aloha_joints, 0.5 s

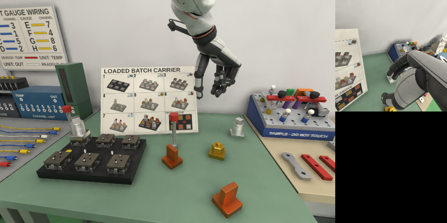R joints 12 12 85 -39 62 35, 693 -183 1017, 8 9 -99, 61 -79 -2, 54, tips 22 29 177, 34 104 178, 9 104 178, -14 57 94, -31 55 84. Torso joints 361. Base. Camera 127 -115 1180, 91 13 -40, 14 -99 -1
[0.217, 0.213, 1.482, -0.682, 1.075, 0.607, 0.40, 0.022, 0.029, 0.177, 0.034, 0.104, 0.178, 0.009, 0.104, 0.178, -0.014, 0.057, 0.094, -0.031, 0.055, 0.084, 0.361, 0.000, 0.000, 0.000]

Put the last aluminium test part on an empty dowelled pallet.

[0.367, 0.472, 1.243, -0.665, 1.043, 0.420, 0.40, 0.022, 0.029, 0.177, 0.034, 0.104, 0.178, 0.009, 0.104, 0.178, -0.014, 0.057, 0.094, -0.030, 0.055, 0.084, 0.361, 0.000, 0.000, 0.000]
